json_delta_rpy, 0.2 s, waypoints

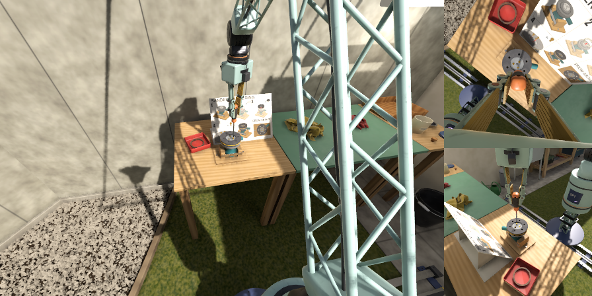R 828 -18 316, 0 0 -100, 56 -83 0, 31. Base. Camera 62 194 778, 73 -14 -67, -19 -98 0

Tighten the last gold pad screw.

{"arm": {"position": {"x": 0.3, "y": -0.1, "z": 0.5}, "rotation": {"roll": -0.3, "pitch": -0.2, "yaw": 55.7}, "grip": 0.01}, "base": {"forward": 0.0, "left": -0.5, "turn_left": 0.0}}
